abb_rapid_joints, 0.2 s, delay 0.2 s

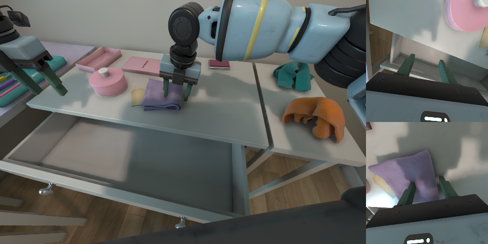R joints 138 18 -98 81 104 -78 76, 590 -36 841, 4 16 -99, -25 -95 -17, 60. L joints 137 48 -82 89 -83 107 -149, 566 304 920, -1 1 -100, -20 -98 -1, 60. Torso joints 255. Base. Head -8 52. Camera 233 -10 1148, 61 -9 -79, -14 -99 0
T_ROB_R: MoveAbsJ [138.0,18.0,-98.3,80.7,104.1,-77.9,76.0], vmax, fine, tool0;
T_ROB_R: g_MoveTo 59.9;
T_ROB_L: MoveAbsJ [136.7,47.7,-81.9,88.7,-83.2,106.7,-149.1], vmax, fine, tool0;
T_ROB_L: g_MoveTo 60.2;
Set_torso [254.9];
Set_base [0.0,0.0,0.0];
Set_head [-8.0,52.1];

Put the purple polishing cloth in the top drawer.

T_ROB_R: MoveAbsJ [137.8,17.3,-98.2,80.2,103.7,-77.6,76.1], vmax, fine, tool0;
T_ROB_R: g_MoveTo 42.3;
Set_base [-0.1,0.0,0.0];
